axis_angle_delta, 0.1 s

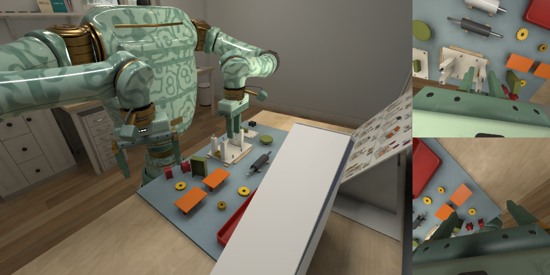R 350 -241 171, 1 1 -100, -50 -87 -1, 110. L 377 59 140, -1 0 -100, 6 -100 0, 31. Base. Camera 712 -423 450, -61 63 -49, 74 67 -7

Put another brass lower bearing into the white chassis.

right position: 0.0 0.0 0.0
left position: 3.7 1.0 -1.2; rotation: 0.00 0.01 1.00 2.0; gripper: 3.4
base: 0.0 0.0 0.0
